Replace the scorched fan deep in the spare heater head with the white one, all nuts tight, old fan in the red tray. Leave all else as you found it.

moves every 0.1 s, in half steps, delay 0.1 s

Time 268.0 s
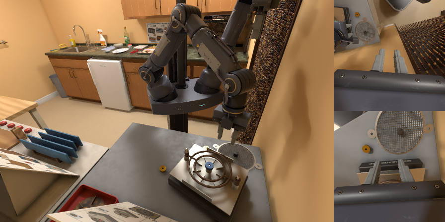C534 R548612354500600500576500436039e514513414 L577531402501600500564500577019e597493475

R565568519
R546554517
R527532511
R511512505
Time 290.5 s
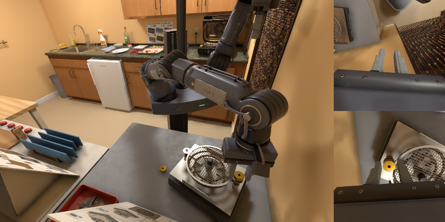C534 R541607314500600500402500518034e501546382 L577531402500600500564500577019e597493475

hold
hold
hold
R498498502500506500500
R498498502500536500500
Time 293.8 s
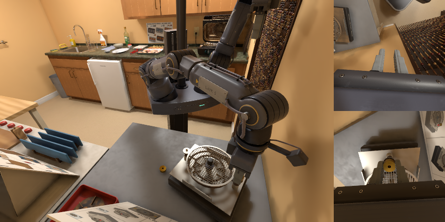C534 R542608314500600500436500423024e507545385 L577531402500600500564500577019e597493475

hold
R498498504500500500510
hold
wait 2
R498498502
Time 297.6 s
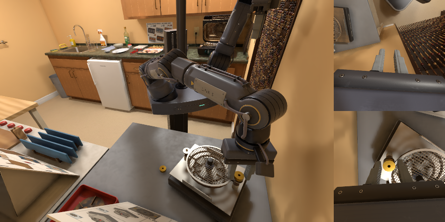C534 R541607315500600499400500509034e500545382 L577531402500600500564500577019e597493475

hold
hold
hold
hold
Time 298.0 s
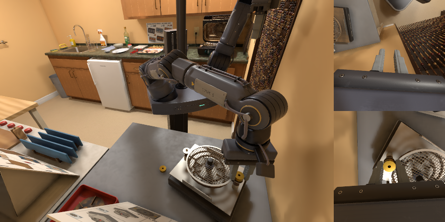C534 R542608314500600500400500509026e501546382 L577531402500600500564500577019e597493475

hold
R498498502500508500500
R498498502500542500500
R498498502500578500500
R498498502500602498500
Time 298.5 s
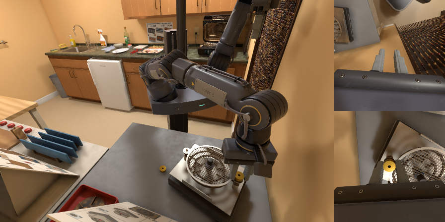C534 R542608314500600500402500521025e501546382 L577531402500600500564500577019e597493475

R498498502500612498500
R498498502500614500500
R498498502500616500500
R498498502500618500500
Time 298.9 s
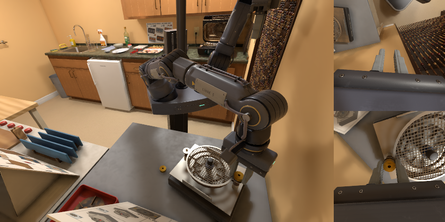C534 R542608314500600500444500583025e502546382 L577531402500600500564500577019e597493475

R498498502500618500500
R498498502500614500500
R498498502500614498500
R498498502500616498500
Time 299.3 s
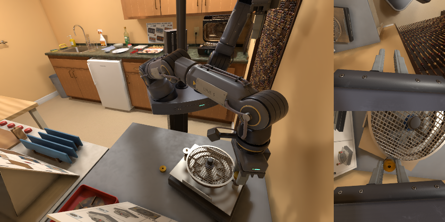C534 R542608314500600500524500597025e503545383 L577531402500600500564500577019e597493475

R498498502500614500500
R498498502500616500500
R498498502500618500500
R498498502500614498500
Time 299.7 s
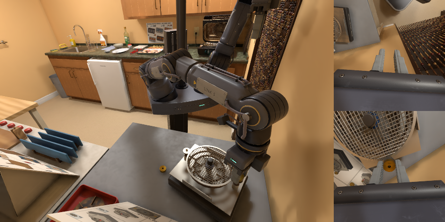C534 R542608314500600500589500546025e504545384 L577531402500600500564500577019e597493475

R498498502500616498500
R498498502500616500500
R498498502500614500500
R498498502500614500500
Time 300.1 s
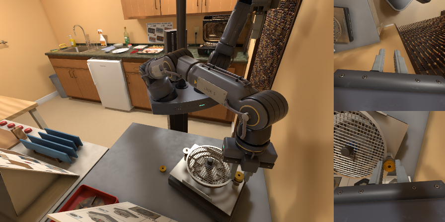C534 R542608314500600500594500465025e505545384 L577531402500600500564500577019e597493475

R498498502500614500500
R498498502500614500500
R498498502500616500500
R498498502500614500500
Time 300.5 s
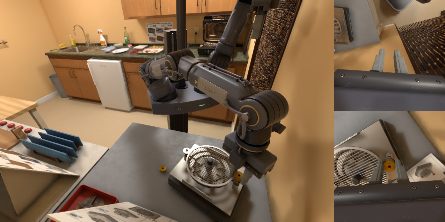C534 R542608314500600500538500407025e506545385 L577531402500600500564500577019e597493475

R498498502500614500500
R498498502500608500500
R498498502500596500500
R498498502498562500500
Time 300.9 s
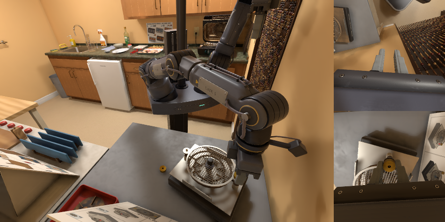C534 R542608314500600500459500409025e507545385 L577531402500600500564500577019e597493475

hold
R498498502500504500500
hold
hold
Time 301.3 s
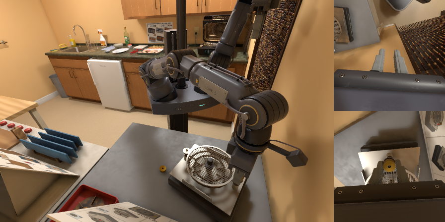C534 R542608314500600500435500424025e508545385 L577531402500600500564500577019e597493475

R498498502500500500510
R498498502498500500508
hold
hold
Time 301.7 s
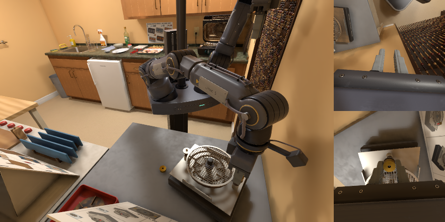C534 R542608314500600500435500424025e508545385 L577531402500600500564500577019e597493475

hold
hold
R498498504500494500500
R498498504500460500500
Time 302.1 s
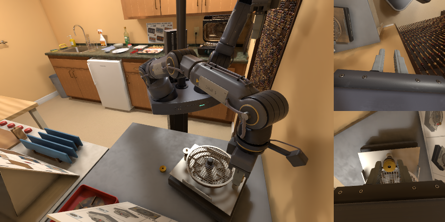C534 R542608314500600499436499423033e508544386 L577531402500600500564500577019e597493475

R498498502500420500500
R496498502500396500500
R498498502500388500500
R498498502500384500500
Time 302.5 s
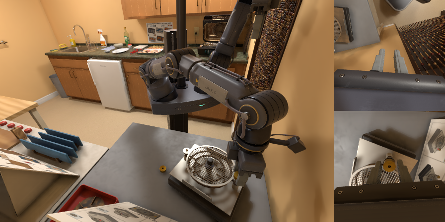C534 R542608314500600499488499401033e507544385 L577531402500600500564500577019e597493475

R498500504500384500500
R498500504500384500500
R498498502500384500500
R498498502500386502500
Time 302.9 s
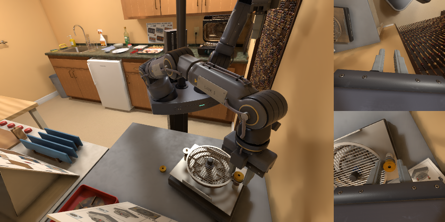C534 R542608315500600500566499425033e506544385 L577531402500600500564500577019e597493475

R496500502500386502500
R498498502500386500500
R498498502500384500500
R498498502500382500500
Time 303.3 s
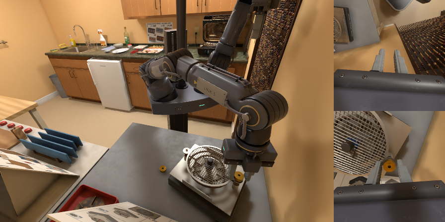C534 R542608314500600500600500498033e505545384 L577531402500600500564500577019e597493475

R498498502500386500500
R498498502500386500500
R498498504500384500500
R498500504500386500500
